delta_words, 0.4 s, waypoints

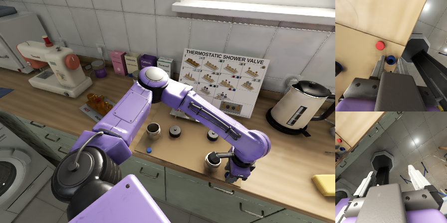R 382 336 -48, 0 100 0, 68 0 -73, 94. L 235 573 226, 0 100 0, -22 0 -98, 35. Base. Head 47 46. Camera 604, 0 72 70, 100 0 0

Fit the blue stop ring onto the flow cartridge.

R right 0 L down 7 tipaway 0 B500500500
